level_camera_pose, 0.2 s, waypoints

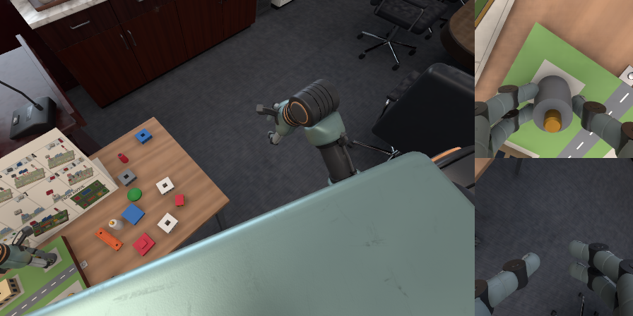R 105 526 382, -17 89 42, 17 -39 90, 27, tips 0 -23 145, 12 22 146, -12 22 146. L -629 771 33, 0 100 -1, 95 0 -31, 30, tips 0 24 145, 12 -23 146, -12 -23 146. Base. Camera 830, 0 89 46, 100 0 0
R526631345483589542517461590027t500500500i500500500m500500500 L343693258500600499595500469030t500500500i500500500m500500500 B500500500

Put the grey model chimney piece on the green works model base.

L343693258500600499595500469033t500503500i500497500m500497500
